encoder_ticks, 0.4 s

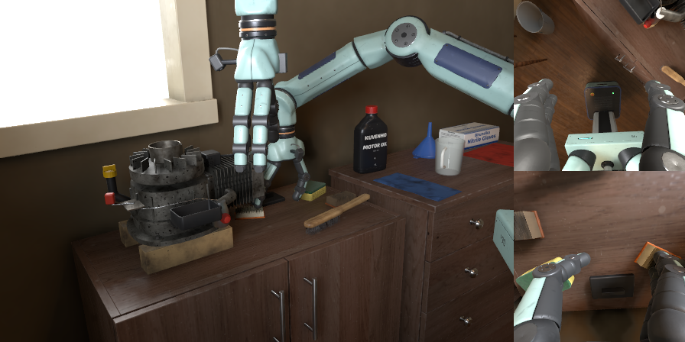R joints 21 50 3 65 -44 73 -65, 682 -474 42, -2 1 -100, 80 60 -1, 107, tips 0 -27 180, 15 101 173, -15 102 173. L joints -33 43 -10 61 -43 102 85, 639 13 321, 0 0 -100, 0 -100 0, 152, tips 0 92 177, 15 -91 178, -15 -91 178. Torso joints 482. Camera 472 748 513, 23 -93 -30, -97 -22 -5
2291,2614,2082,2793,1543,2873,1310,107,0,-27,180,15,101,173,-15,102,173,1678,2540,1940,2744,1554,3211,3018,152,0,92,177,15,-91,178,-15,-91,178,482

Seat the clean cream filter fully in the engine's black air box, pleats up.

2283,2613,2073,2793,1533,2888,1310,96,0,-20,175,15,100,174,-15,97,176,1678,2541,1940,2743,1554,3211,3017,152,0,92,177,15,-91,178,-15,-91,178,482
